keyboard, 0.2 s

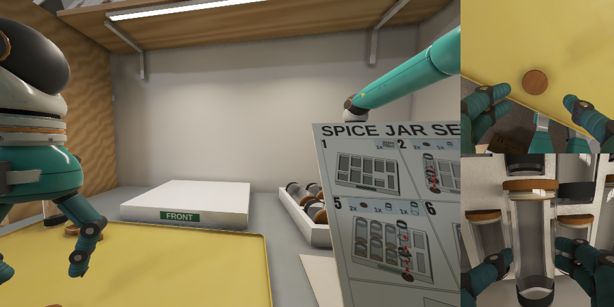R 393 116 515, -6 100 6, -100 -7 6, 44, tips 0 -34 145, 12 27 146, -12 26 146. L -225 150 168, -2 100 -1, 96 2 29, 60, tips 0 39 146, 12 -38 146, -12 -38 147. Base. Camera 235, 0 8 100, 100 0 0

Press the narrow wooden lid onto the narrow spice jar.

R> d5 f4 w3 i1 l1 x15 L> x1
